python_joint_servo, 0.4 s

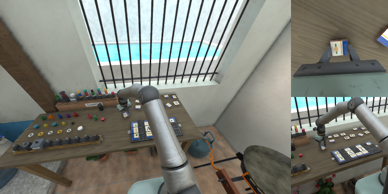R joints -11 53 18 74 -17 55 4, 631 232 30, 0 0 -100, 47 -88 0, 49. Torso joints 500. Camera 18 138 703, 77 -11 -63, -14 -99 0
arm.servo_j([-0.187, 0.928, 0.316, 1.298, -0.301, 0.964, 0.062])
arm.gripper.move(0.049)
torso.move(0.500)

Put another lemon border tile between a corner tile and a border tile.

arm.servo_j([0.017, 0.742, 0.452, 1.643, -0.401, 0.851, -0.446])
arm.gripper.move(0.038)
